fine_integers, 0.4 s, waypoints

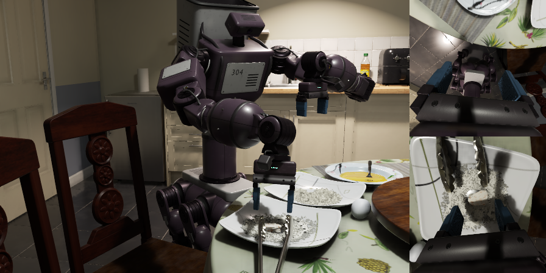R 855 -429 59, 20 -24 -95, -72 -69 2, 64. L 546 41 206, 0 0 -100, 0 -100 0, 94. Camera 1475 -1013 391, -82 53 -19, 54 84 -2
85486,-42873,5895,27346,-11590,4236,6401,54648,4080,20625,31415,12,-2,9400

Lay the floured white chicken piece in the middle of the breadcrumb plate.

86020,-43667,3827,27484,-11328,4270,6401,54641,4062,20653,31413,9,2,9400
